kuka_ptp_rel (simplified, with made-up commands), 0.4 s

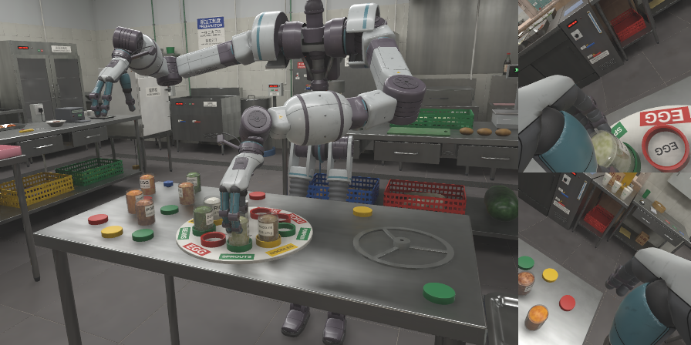R joints 28 76 -4 112 66 -71 23, 618 -520 328, 0 0 -100, 100 0 0, 119, tips 21 -14 152, 30 130 154, 6 130 155. L joints 76 22 -78 79 30 -70 69, 834 9 78, 1 0 -100, -99 -11 -1, 45, tips 20 -24 153, 30 -89 154, 6 -89 155. Torso joints 539. Base. Camera 1666 423 445, -89 -37 -25, -38 92 -3

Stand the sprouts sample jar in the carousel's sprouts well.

R: PTP_REL {A1 0.32, A2 -0.13, A3 -0.21, A4 -0.09, A5 -0.06, A6 -0.13, A7 -0.07}
L: PTP_REL {A1 0.12, A2 -0.18, A3 -0.84, A4 -0.73, A5 0.08, A6 0.84, A7 0.43}
L: GRIP(29.8)
L: SET_thumb({thumb_x 1.1, thumb_y -0.8, thumb_z 0.9})
